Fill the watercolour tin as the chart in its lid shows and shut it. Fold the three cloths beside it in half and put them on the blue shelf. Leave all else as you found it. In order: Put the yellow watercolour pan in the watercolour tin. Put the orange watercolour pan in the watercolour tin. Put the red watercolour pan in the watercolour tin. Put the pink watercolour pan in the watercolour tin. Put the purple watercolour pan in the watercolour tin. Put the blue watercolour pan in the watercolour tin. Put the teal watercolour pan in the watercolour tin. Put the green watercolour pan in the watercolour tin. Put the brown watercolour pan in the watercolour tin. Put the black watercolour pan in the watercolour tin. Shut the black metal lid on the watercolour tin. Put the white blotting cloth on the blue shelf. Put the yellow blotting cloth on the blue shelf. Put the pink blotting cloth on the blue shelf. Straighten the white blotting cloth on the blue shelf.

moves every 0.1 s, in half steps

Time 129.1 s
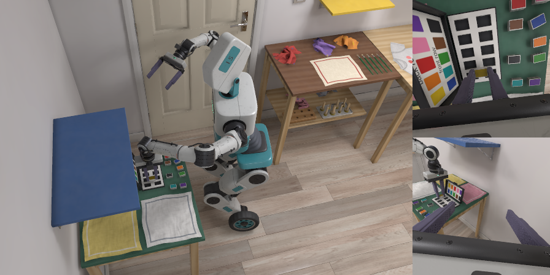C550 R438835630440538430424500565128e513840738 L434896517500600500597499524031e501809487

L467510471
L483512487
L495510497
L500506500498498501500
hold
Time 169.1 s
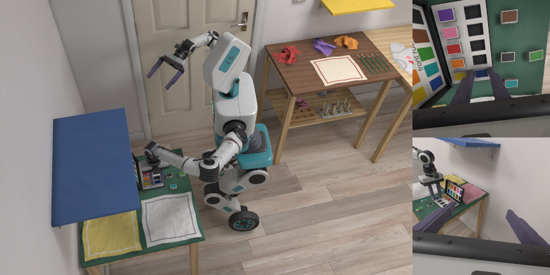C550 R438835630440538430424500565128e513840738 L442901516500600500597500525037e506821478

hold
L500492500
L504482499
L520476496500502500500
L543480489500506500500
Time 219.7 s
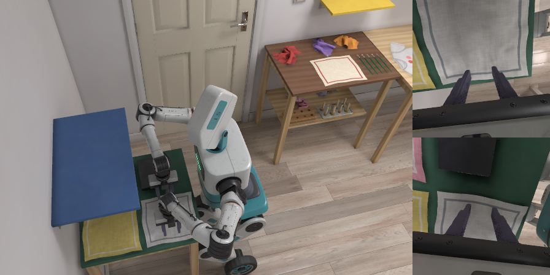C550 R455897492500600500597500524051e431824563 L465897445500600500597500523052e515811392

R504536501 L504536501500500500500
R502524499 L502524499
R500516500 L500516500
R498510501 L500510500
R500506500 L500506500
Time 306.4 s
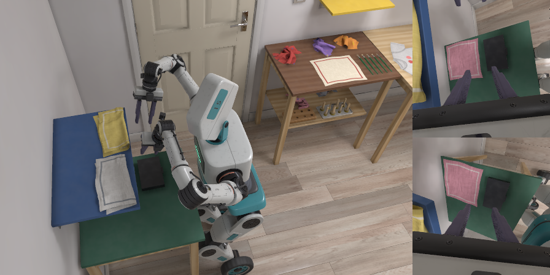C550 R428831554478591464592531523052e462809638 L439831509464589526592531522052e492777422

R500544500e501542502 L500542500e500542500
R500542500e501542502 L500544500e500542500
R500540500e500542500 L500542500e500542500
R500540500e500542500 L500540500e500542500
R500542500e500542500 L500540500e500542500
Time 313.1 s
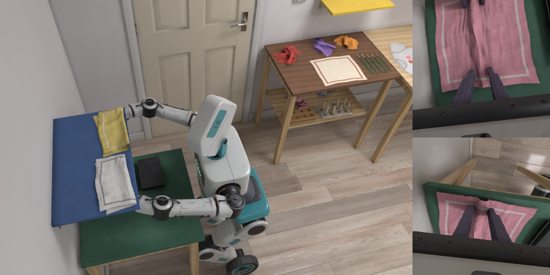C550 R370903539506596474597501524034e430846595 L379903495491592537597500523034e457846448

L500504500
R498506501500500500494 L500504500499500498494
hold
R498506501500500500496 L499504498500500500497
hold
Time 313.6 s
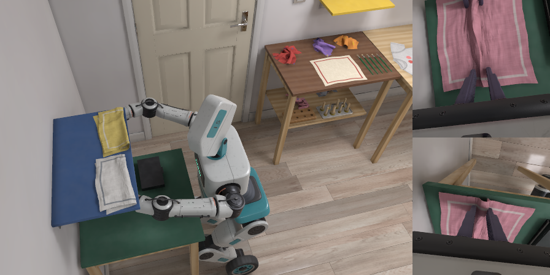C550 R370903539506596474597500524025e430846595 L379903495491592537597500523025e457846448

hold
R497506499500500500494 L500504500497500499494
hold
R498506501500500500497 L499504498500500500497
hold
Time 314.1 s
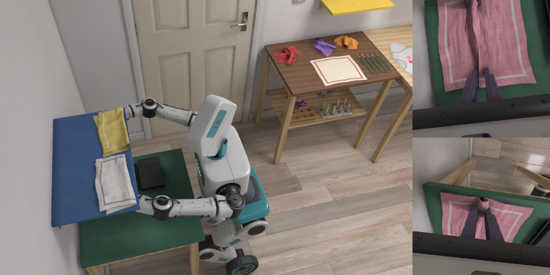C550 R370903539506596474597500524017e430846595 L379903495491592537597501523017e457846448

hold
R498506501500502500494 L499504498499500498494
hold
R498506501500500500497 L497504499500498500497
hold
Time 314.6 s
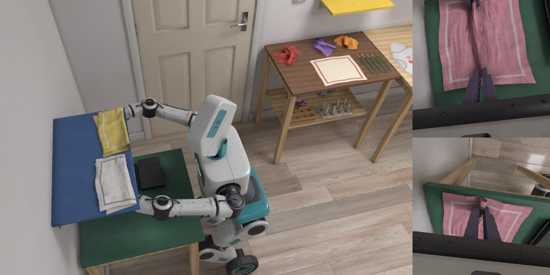C550 R370903539506596474597500523010e430846595 L380903495491592537597500524007e457846448

L497504499498500501500
R498506501500500500497 L497504499498500501497
hold
hold
hold
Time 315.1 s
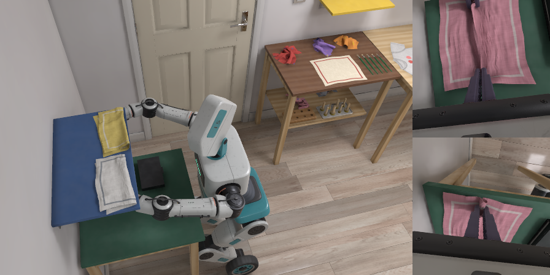C550 R370903539506596474597500523009e430846595 L380902495491593537597500523003e457846448

R498506501500500500497 L497506497500500500497
hold
hold
L496506495498500501504
hold
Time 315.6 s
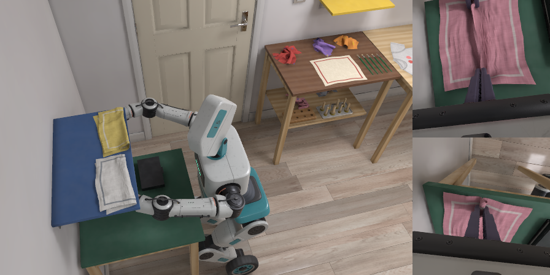C550 R370903539506596474597500523008e430847595 L380902496491592537597500523002e457846448

hold
hold
hold
hold
hold
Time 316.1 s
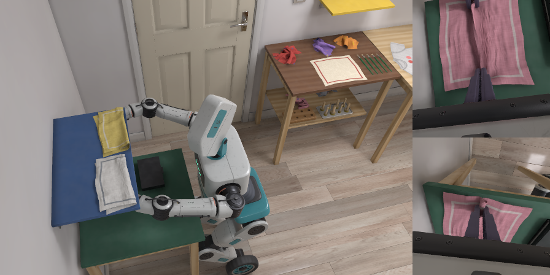C550 R370903539506596474597500523008e430847595 L380902495491592537597500523003e457846448

hold
hold
hold
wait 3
R500500500501500504500 L499502496497498503500
R500494500500500506500 L499496496496498508500
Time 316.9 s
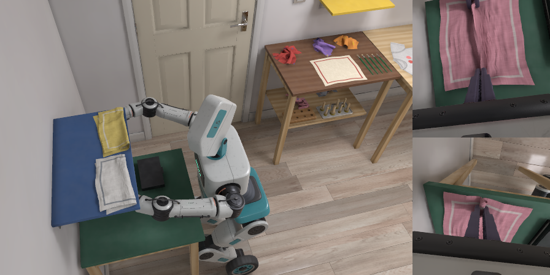C550 R370903539504597474597502524008e430846596 L380902496489593536597502524003e457845447

R503486501497500511500 L501488496497500511500
R503478501496500514500 L504482499498500513500e513468462
R503474503496500514500 L506476500496500514500e516466465
R505474503496500514500 L506476500496500514500
R504480501497500511500 L504482501497500511500
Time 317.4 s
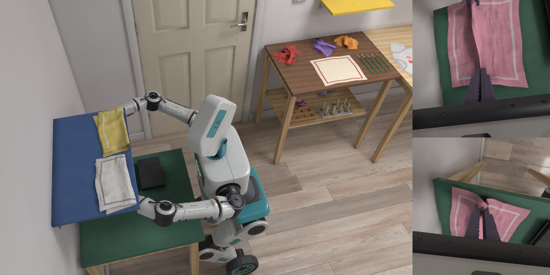C550 R371897540492595471596515523008e434844605 L381897495478592533596515523002e461838437

R502486499499500509500 L504486499498500507500
R500494500 L502494499
L500498500501500502500
R501500502
hold
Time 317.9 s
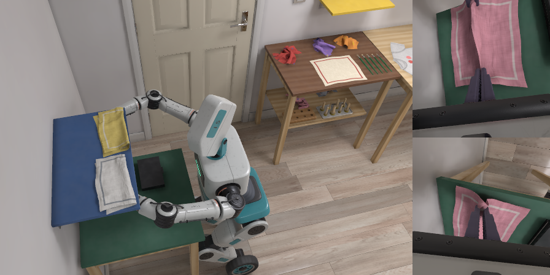C550 R371895540490595471596518523008e435843608 L381895496475591533596518523002e462837435

hold
hold
R503496501497500505500 L502496499497500505500
R505490503497500511500e518490530 L506490500495500512500
R509482503496500520500e524490543 L513482502493500519500
R513476502493500525500 L516478503493500525500
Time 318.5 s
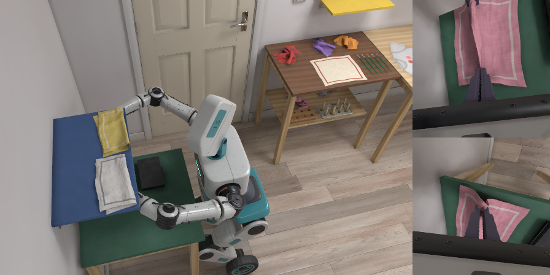C550 R372893540481593469594526523008e438842613 L382893496468590530594526523002e465833431

R514476504493500525500 L516474505494500527500
R514474504493500525500 L518474503493500525500
R516474503493500525500 L520476502493500525500e532460481
R518474505493500525500 L521474506493500525500e533458485
R528468508493500525500 L530468507495500525500e534456489
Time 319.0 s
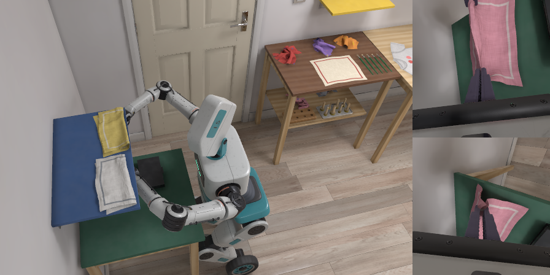C550 R377886541459583463584550520008e447843627 L387886497445580525584551521002e474822424

R537464509493500525500 L538464509495500523500
R543462509495500523500 L543462509495500523500
R545460511494500521500 L545462511492500521500
R546460513495500523500 L545460511492500521500
R548460512496500520500 L548460512494500521500
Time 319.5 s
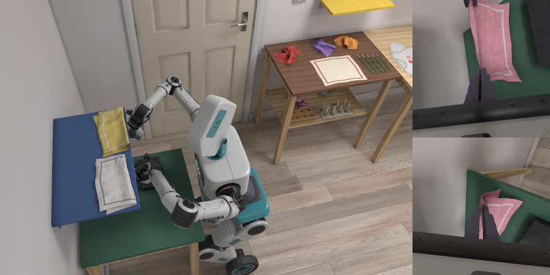C550 R388876544441569459570569516008e459846638 L399875500429567521570569517002e483811422

R550464513 L550464513
R553468515501500497500 L552466513501500497500e532472500
R557470513503500489500 L554470512503500489500e531474498
R557472513502500487500 L557472513502500487500e528478497
R555474514504498486500 L557474513502500487500
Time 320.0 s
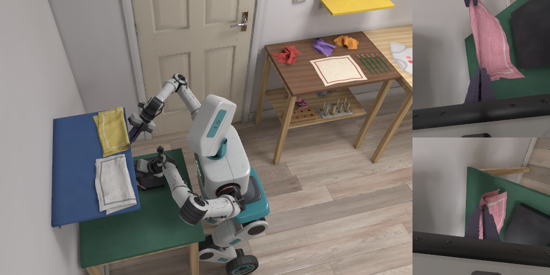C550 R403866548442570459571569516008e465845642 L414866503429567522571568517002e492804422

R552474513505500484500 L554474512503500484500
R550478511506500479500 L550478511506500479500
R547484510507500475500e494472489 L545484511507500475500
R544486511506500473500 L544486511506500473500
R544484511506500473500 L545484511506500473500
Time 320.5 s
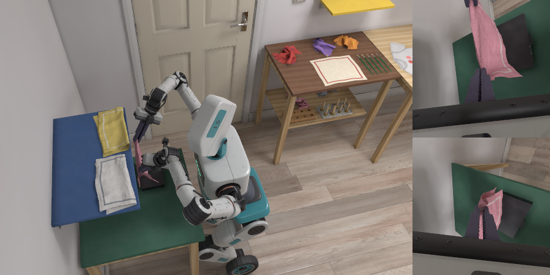C550 R417861551457582462583552520008e465840640 L428860507444579525583552520002e495803420

R545484511508500472500 L545484511506500473500
R544484511509500474500 L544486511506500473500e497500503
R535488510506500479500 L535488510505500477500e499498504
R525492507503500484500 L525490507503500484500
R514496504 L513496502
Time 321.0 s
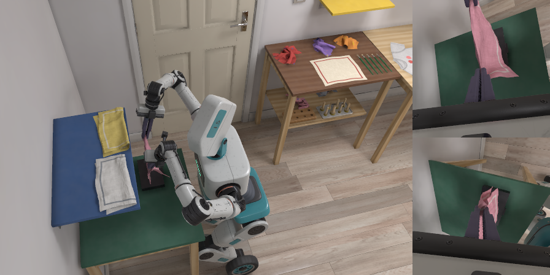C550 R428857554476591467592532522008e462835637 L438857509462588530592532522002e494804421

R503498501501500497500
R500500500
hold
L500500500
hold
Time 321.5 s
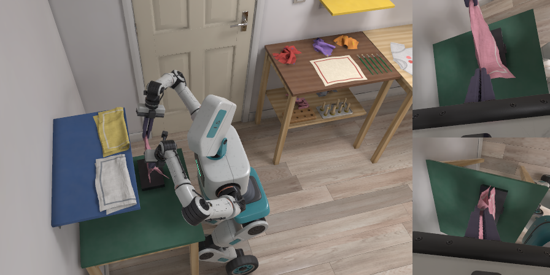C550 R428857554477592467592531522008e462834637 L439857509463588530592531522002e494804421

hold
hold
hold
hold
hold
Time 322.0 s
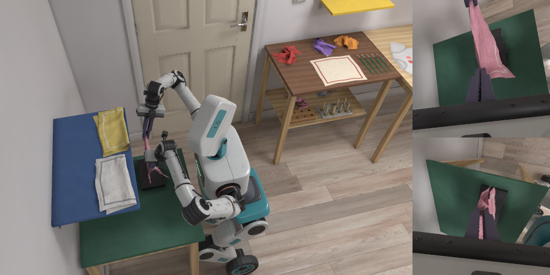C550 R428857554477592468592531522008e462834637 L439857509463588530592531522002e494804421

hold
hold
hold
hold
hold
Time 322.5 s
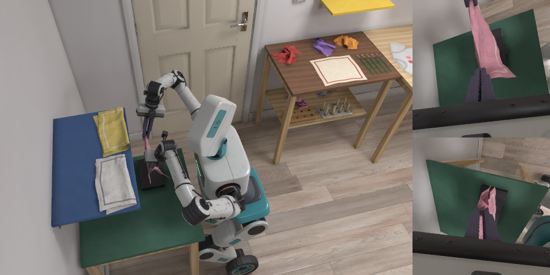C550 R428857554477592467592531522008e462834637 L439857509463588530592531522002e494804421

hold
hold
hold
hold
hold
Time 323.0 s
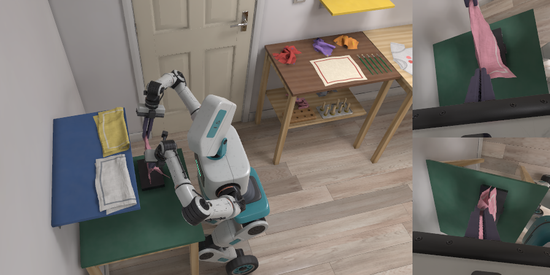C550 R428857554477592467592531522008e462834637 L439857509463588530592531522002e494804421

hold
hold
hold
hold
hold
R500494500e503492501 L500494500e497494499
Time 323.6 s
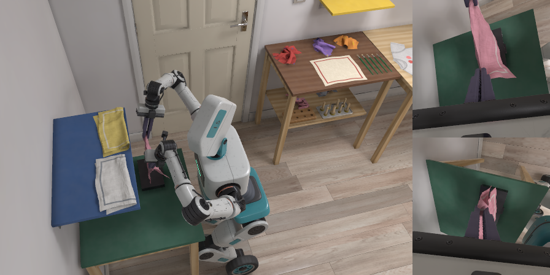C550 R428857554477592468592531522008e462834637 L439856509463588530592531522002e494804421

R500484500e503482501 L500484500e497484499
R501474502e501474502 L500474500e500474500
R501466502e501468502 L500468500e500466500
R500458500e500460500 L500458500e500460500
R500452500e499456498 L500450500e501458502
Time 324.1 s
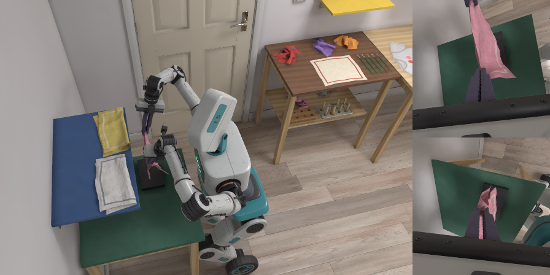C550 R428847554477592467592531522008e462826637 L439847510463588530592531522002e494796421

R500450500e499456496 L500450500e503458501
R500456500e499458498 L500456500e502460499
R500460500e500460500 L499460498e500460500
R500464500e501462502 L499464498e499460498
R498462501e501460502 L500462500e499460498
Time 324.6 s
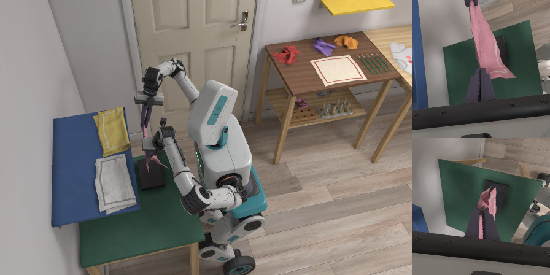C550 R428835554477592467592531522008e462815636 L439835509463588530592531522002e494785421

R498458501e500460500 L500460500e500460500
R500460500e500460500 L500460500e500460500
R500460500e500460500 L500460500e500460500
R500460500e500460500 L500460500e500460500
R500458500e500460500 L500460500e500460500
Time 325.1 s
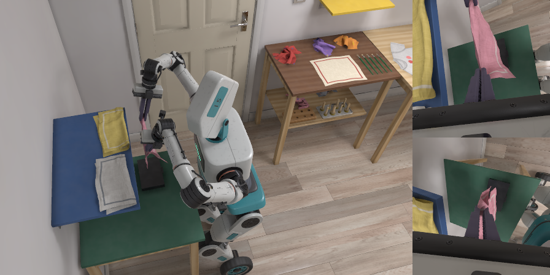C550 R428824554477592467592531522008e462804636 L439824510463588530592531522002e494774421

R500462500e500460500 L500460500e500460500
R500460500e500460500 L500460500e500460500
R500462500e501462502 L500462500e500460500
R500462500e501462502 L500462500e500460500
R500462500e501462502 L500462500e500460500
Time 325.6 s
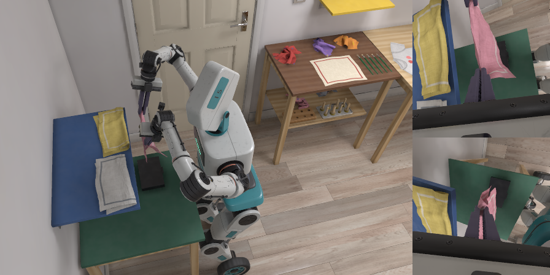C550 R428813554477592467592531522008e462793636 L439813510463588530592531522002e494763421

R500458500e500460500 L500458500e500460500
R500460500e500460500 L499460498e499460498
R500460500e501460502 L499460498e499458498
R500458500e501458502 L500458500e500458500
R500458500e500458500 L502458499e500458500
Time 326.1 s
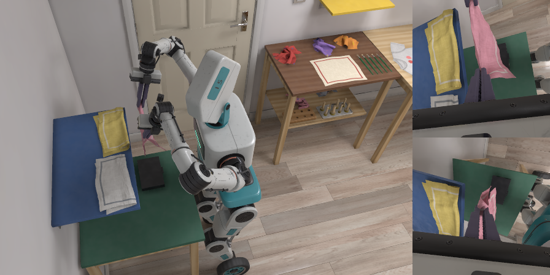C550 R428802554477592467592531522008e462781636 L439801509463588530592531522002e494751421

R500462500e501460502 L502464499e500458500
R500472500e504466505 L500472500e499460498
R501482502e503478503 L500482500e500474500
R501492502e501490502 L500492500e500490500
hold
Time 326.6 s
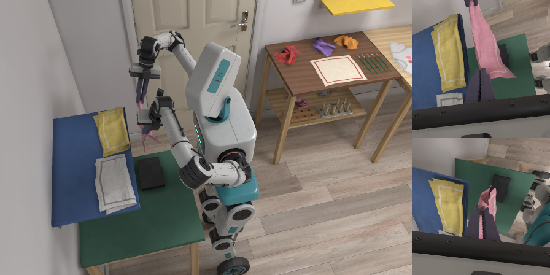C550 R428796554477592467592531522008e462774637 L439796509463588530592531522002e494743421

hold
R497482499 L499482498
R496464499 L497464499
R493446498499500503500 L493446498499500503500
R491432499499500504500 L491432499e511482515
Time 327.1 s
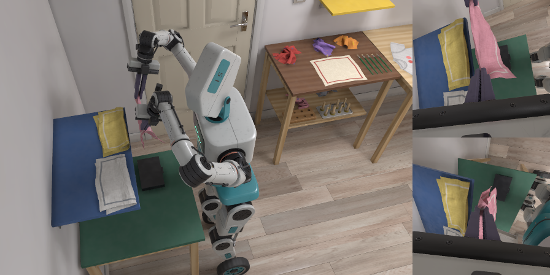C550 R427787553476591467592532522008e461770635 L438787509462588529592532522002e494742422

R491426499499500504500 L491426499499500503500
R487428498499500504500 L488428495499500504500
R470434493499500509500 L472434492497500511500
R456440489497500516500 L456442489497498516500
R448448487496500520500e498476482 L446448488495498518500e504488518
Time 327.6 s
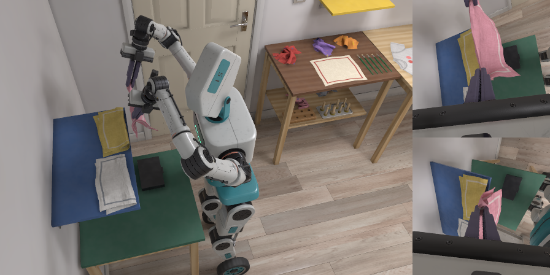C550 R419769551468588465589541522008e458762627 L430769507455585528589541522002e495738427

R441454485496500520500 L441454485494500521500e503490516
R435472481494500521500 L435472481494500521500e498498507
R428490479494502521500 L428490477496500520500e491506499
R424498478496502520500 L425498476496500520500
R425500476496500520500 L425498476496500520500
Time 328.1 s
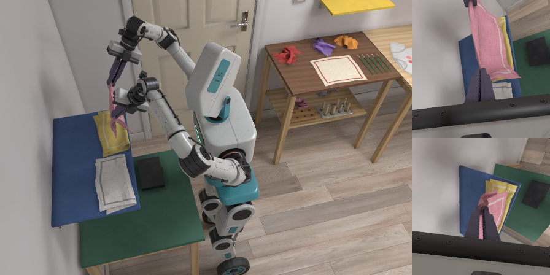C550 R400764546452579462580557520008e456760624 L411764502440576524580557519002e493738428

R427500475494500521500 L425500476496500520500
R426500478494500521500 L426500478494500521500e487510498
R426504479496500520500 L426502479494498521500e489508499
R427506481495500518500 L428504479495498518500e484512501
R427508481495500516500 L429510481497500516500e479518500
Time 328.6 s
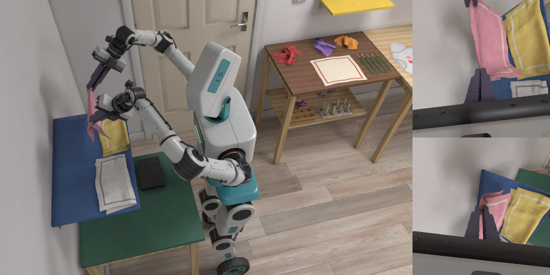C550 R380765540439568458568571517008e451763621 L391765496427565520568571516002e489742428

R427512481497500516500 L427514481497500516500e477520501
R427514481497500516500 L427512481497500516500e476518503
R429512483494500514500 L429512483497500516500e477518505
R429512483494500514500 L429512483497500516500e475520508
R429514483497500516500 L429514483497500516500e473522509
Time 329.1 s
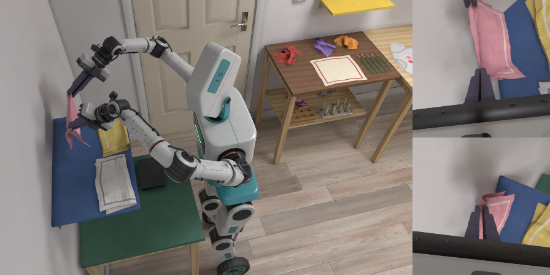C550 R360769535431557456558581514008e446768617 L371769491419555519558581513002e482748430

R427514483497502516500 L429512483499500515500e471524509
R431512482496502514497 L431512482498500513500e473524513
R445508486497500511504 L443510487497500511500
R462506491499500509500 L459506490497500509500
R480502496 L482502495
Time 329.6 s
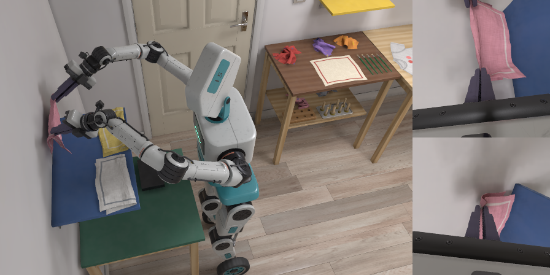C550 R345772531425549455549586512007e441771612 L356772487414547518550586511002e475754433

L496500499
hold
hold
hold
hold
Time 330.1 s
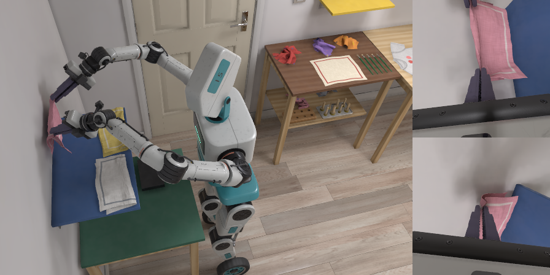C550 R345771531425549455549586512007e440771612 L355772487414547518549586511002e474754433

hold
hold
hold
hold
hold
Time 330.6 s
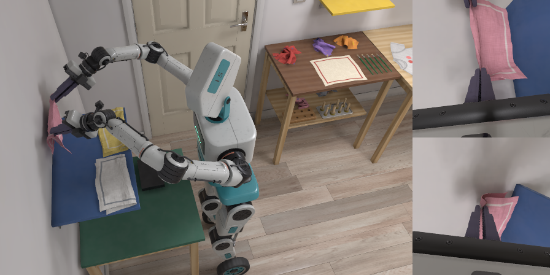C550 R345771531425549455549586512007e440771612 L356771487414547518549586511002e474754433

hold
hold
hold
hold
hold
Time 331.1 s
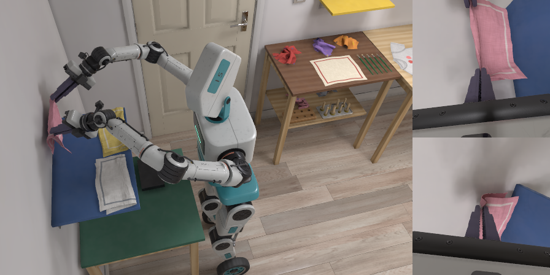C550 R345771531425549455549586512007e440771612 L356771487414547518549586511002e474754433

hold
hold
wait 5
R496504499498500501500 L495502497501500502500
R491506497499500503500 L491506497
R484510497499500504500 L484510495499498504500
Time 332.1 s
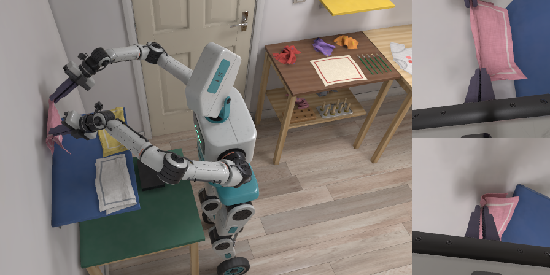C550 R343772531424547455548587511007e440772612 L354772487413546518548587512002e474755433

R480514496 L480512496
R482516497499500503500 L482514497499500503500
R487516498 L489518497
R494520500 L495520497
R502522499501500497500 L502520499
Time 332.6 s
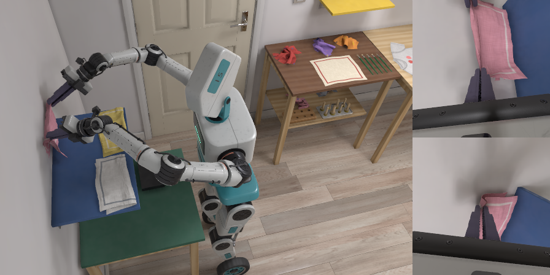C550 R340777530424546455547588511007e439774611 L351777486412545517547588511002e472757433

R511516503 L511518503501500497500
R520510504501500496500 L520512504501500496500
R525506507501500496500e511494515 L525506507501500496500
R528506508503500495500 L527506506501500496500
R530506507503500495500 L529506505501500496500e514484491
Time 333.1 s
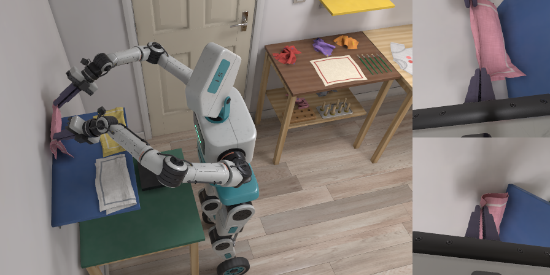C550 R346780532426550455550586512007e441774615 L357780487414547517550586512002e474756430

R530506507501500496500 L529506505503500495500
R530508507500500494500 L530508507502500493500
R530512507502500493500 L530512509500500494500
R530514507502500493500 L530514507500500494500
R530514507502500493500 L532514507500500494500
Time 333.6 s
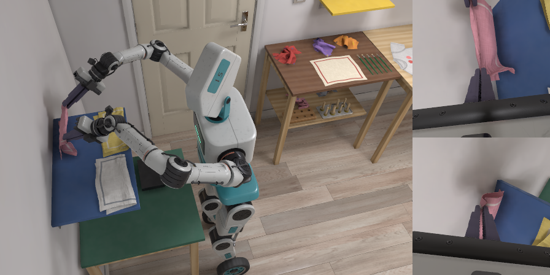C550 R354783533428554456554583513007e444774619 L365783489416552518554583513002e477753428

R530512509 L532512509503500495500
R532514509502500493500 L532512507503500495500
R530516507501498491500 L530516507502500493500e511492494
R527520506501498491500 L527522506501500491500e508492498
R525522507503500491500 L525524507501500489500
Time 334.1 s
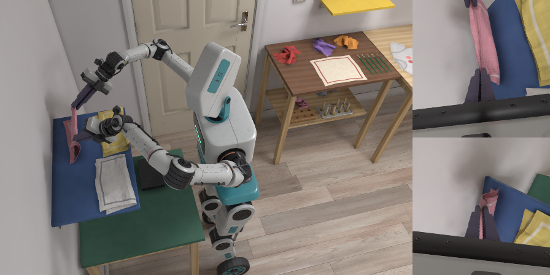C550 R362787536432559456560579514007e446775623 L373787491420557519559579514002e480752425

R527524506503500491500 L527524506503500489500
R527524506503500491500 L527524506503500491500
R525524507503500491500 L525524507501500491500
R523524507503500491500 L523524505501500491500
R521526506501500491500 L521524506503500491500
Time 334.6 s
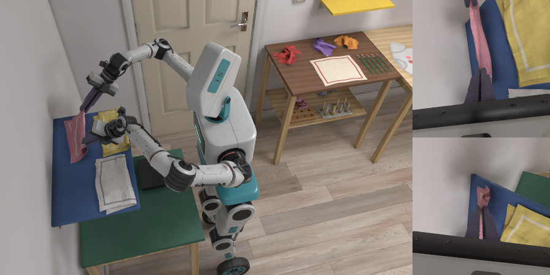C550 R369794537438566458566573516007e448776625 L380794493425563520566573516002e481752424

R518526505501500489500 L518526505503500489500
R518526505503500491500 L518526503501500489500
R514520504504500492500 L514520504502500493500
R509514503 L511514503501500496500
R504508501501500496500 L506508500
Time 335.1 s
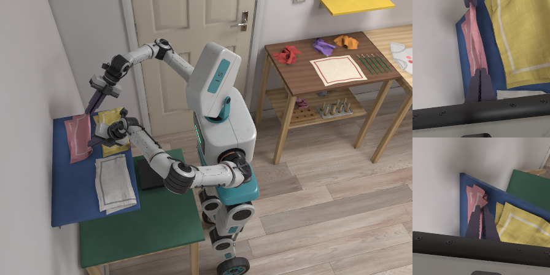C550 R373799538442571459571568518007e448777626 L384799494430568521571568517002e481753423

R503504501499500498500
R500500500
hold
R498498501
R496496499 L496496499e503494503
R491490497499500503500 L491492497501500502500
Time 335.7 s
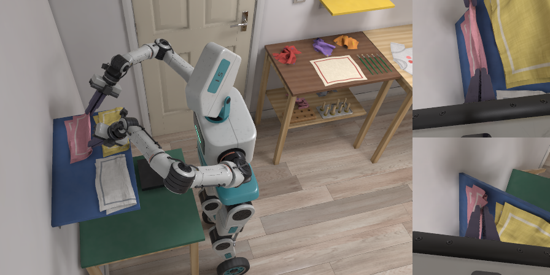C550 R373799538443571459571568517007e448777626 L384799494430568521571568517002e481753423

R484484495499500504500 L488486495499500504500
R479482494500500506500 L486484494499500504500
R477480493500502506500 L484482495499500504500
R477480493497502505500e496488489 L482482495499500504500
R477480493497500505500 L482482495497500505500
